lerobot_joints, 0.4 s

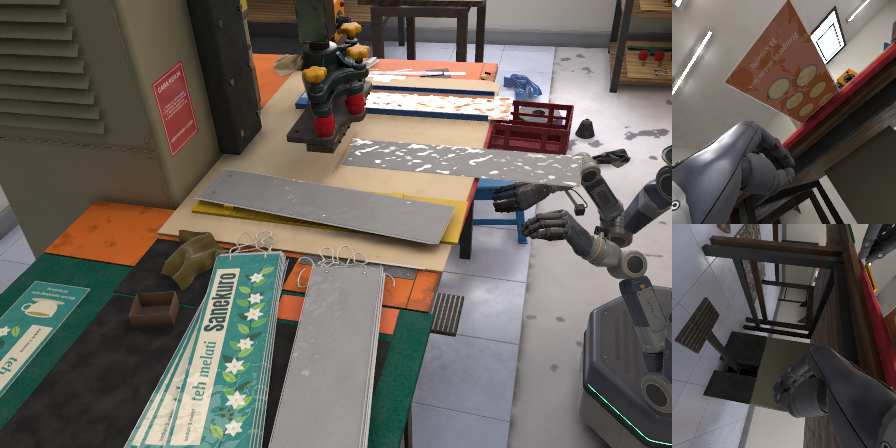R joints 38 35 -42 126 32 -75 -57, 522 -152 531, 83 -21 -52, 33 93 15, 0, tips 15 42 124, 21 52 126, 4 50 125, -12 51 121, -27 53 109. L joints -24 4 -20 135 -78 -45 44, 438 96 649, 98 13 -17, -17 2 -98, 0, tips 15 -40 124, 21 -53 125, 4 -53 125, -13 -53 122, -28 -56 109. Torso joints 14. Base. Camera 422 1336 1580, 29 -75 -59, -95 -30 -9
{"right_j1.pos": 38.0, "right_j2.pos": 34.5, "right_j3.pos": -41.6, "right_j4.pos": 125.6, "right_j5.pos": 31.7, "right_j6.pos": -74.8, "right_j7.pos": -57.0, "right_grip.pos": 0, "right_thumb_x.pos": 14.9, "right_thumb_y.pos": 41.7, "right_thumb_z.pos": 124.4, "right_index_x.pos": 21.2, "right_index_y.pos": 51.7, "right_index_z.pos": 126.0, "right_middle_x.pos": 4.4, "right_middle_y.pos": 50.4, "right_middle_z.pos": 125.3, "right_ring_x.pos": -12.3, "right_ring_y.pos": 51.2, "right_ring_z.pos": 121.4, "right_little_x.pos": -27.3, "right_little_y.pos": 52.9, "right_little_z.pos": 109.3, "left_j1.pos": -23.8, "left_j2.pos": 4.3, "left_j3.pos": -19.6, "left_j4.pos": 135.1, "left_j5.pos": -78.0, "left_j6.pos": -44.6, "left_j7.pos": 43.9, "left_grip.pos": 0, "left_thumb_x.pos": 14.8, "left_thumb_y.pos": -40.2, "left_thumb_z.pos": 124.5, "left_index_x.pos": 21.3, "left_index_y.pos": -53.0, "left_index_z.pos": 125.4, "left_middle_x.pos": 3.8, "left_middle_y.pos": -53.4, "left_middle_z.pos": 125.2, "left_ring_x.pos": -12.7, "left_ring_y.pos": -53.4, "left_ring_z.pos": 121.9, "left_little_x.pos": -27.6, "left_little_y.pos": -56.0, "left_little_z.pos": 109.1, "t1.pos": 13.8, "forward.pos": 0.0, "left.pos": 0.0, "turn_left.pos": 0.0}

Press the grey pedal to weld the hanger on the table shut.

{"right_j1.pos": 26.3, "right_j2.pos": 38.5, "right_j3.pos": -37.8, "right_j4.pos": 113.0, "right_j5.pos": 28.7, "right_j6.pos": -77.2, "right_j7.pos": -34.9, "right_grip.pos": 0, "right_thumb_x.pos": 15.7, "right_thumb_y.pos": 45.0, "right_thumb_z.pos": 123.4, "right_index_x.pos": 20.4, "right_index_y.pos": 48.2, "right_index_z.pos": 124.9, "right_middle_x.pos": 4.5, "right_middle_y.pos": 49.8, "right_middle_z.pos": 125.0, "right_ring_x.pos": -12.3, "right_ring_y.pos": 51.2, "right_ring_z.pos": 121.4, "right_little_x.pos": -27.3, "right_little_y.pos": 52.8, "right_little_z.pos": 109.3, "left_j1.pos": -18.3, "left_j2.pos": 5.2, "left_j3.pos": -15.1, "left_j4.pos": 128.7, "left_j5.pos": -45.0, "left_j6.pos": -46.6, "left_j7.pos": 25.9, "left_grip.pos": 0, "left_thumb_x.pos": 16.8, "left_thumb_y.pos": -57.1, "left_thumb_z.pos": 118.6, "left_index_x.pos": 20.3, "left_index_y.pos": -42.2, "left_index_z.pos": 122.1, "left_middle_x.pos": 4.8, "left_middle_y.pos": -48.4, "left_middle_z.pos": 123.2, "left_ring_x.pos": -12.6, "left_ring_y.pos": -51.4, "left_ring_z.pos": 121.7, "left_little_x.pos": -27.5, "left_little_y.pos": -52.9, "left_little_z.pos": 109.0, "t1.pos": 13.7, "forward.pos": 0.1, "left.pos": 0.0, "turn_left.pos": 0.0}
